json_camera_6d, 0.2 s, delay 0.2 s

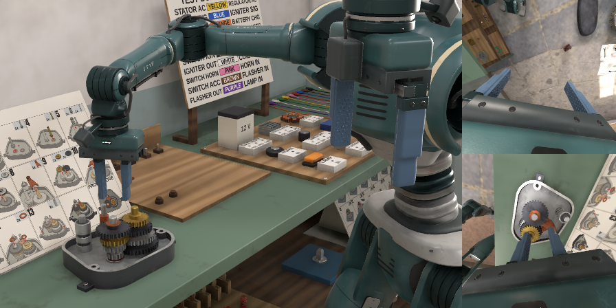R -219 72 1263, 0 94 33, -99 -6 16, 35. L 137 -2 662, 0 94 33, 33 31 -89, 110. Base. Camera 635, 0 -94 -33
{"right": {"position": [-0.219, 0.072, 1.263], "rotation": [-0.172, 0.326, -0.930, -0.985, -0.059, 0.162], "gripper": 0.035}, "left": {"position": [0.137, -0.002, 0.662], "rotation": [0.945, -0.107, 0.308, 0.326, 0.314, -0.892], "gripper": 0.110}, "base": [0.000, 0.000, 0.000]}

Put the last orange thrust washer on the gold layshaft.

{"right": {"position": [-0.215, 0.040, 1.351], "rotation": [-0.172, 0.326, -0.930, -0.985, -0.059, 0.162], "gripper": 0.041}, "left": {"position": [0.136, -0.002, 0.662], "rotation": [0.945, -0.107, 0.308, 0.326, 0.314, -0.892], "gripper": 0.110}, "base": [0.000, 0.000, 0.000]}
